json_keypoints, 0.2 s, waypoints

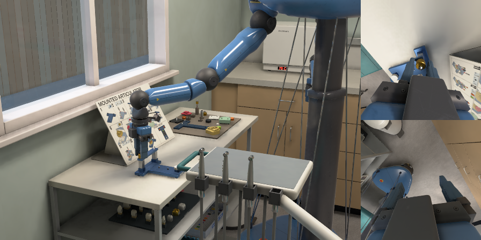R 319 -456 883, 0 0 -100, 0 -100 0, 94. L 117 824 890, 0 0 -100, 100 -1 0, 33. Base. Camera -1419 1698 1563, 79 -55 -29, -57 -82 -1
{"right": {"points": [318.9, -455.6, 1002.8, 318.9, -398.6, 882.8, 318.9, -512.6, 882.8]}, "left": {"points": [116.2, 823.8, 1010.0, 143.2, 823.4, 890.1, 89.8, 824.1, 889.9]}, "base": [0.0, 0.0, 0.000]}

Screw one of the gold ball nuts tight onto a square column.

{"right": {"points": [319.0, -455.6, 1002.8, 319.0, -398.6, 882.8, 319.0, -512.6, 882.8]}, "left": {"points": [116.5, 823.7, 1009.5, 141.0, 834.9, 889.6, 92.5, 812.6, 889.5]}}
